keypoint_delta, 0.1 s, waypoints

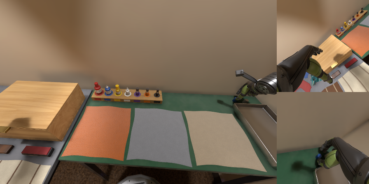R 554 446 418, 0 99 12, 70 -9 71, 30, tips 15 24 124, 23 69 125, 6 69 125, -10 41 66, -21 39 59. L -487 181 151, 0 100 -1, -21 -1 -98, 96, tips 15 12 123, 21 -106 124, 4 -106 125, -13 -107 122, -28 -104 102. Base. Head -8 45. Camera 494, 0 71 71, 100 0 0

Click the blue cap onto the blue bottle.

R504512502497500497503499503t499499500i500500500m499500500r500500500l500500500 L499500499502501502500500502 B500500500 E500497
